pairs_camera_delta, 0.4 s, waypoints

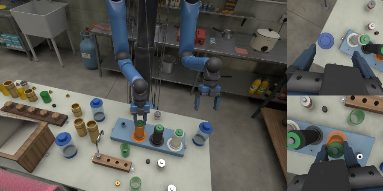R -19 150 903, -1 88 47, -99 7 -15, 40. L 328 65 858, -2 94 35, -100 1 -9, 94. Base. Camera 925, 6 -71 -70

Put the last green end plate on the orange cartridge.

R: position x=+0 y=+1 z=+0 rotation rx=-0.4 ry=+0.0 rz=+0.0 grip=+14 | L: position x=-1 y=+0 z=-1 rotation rx=+0.5 ry=+0.0 rz=+0.0 | base forward=+0 left=+0 turn_left=+0.0
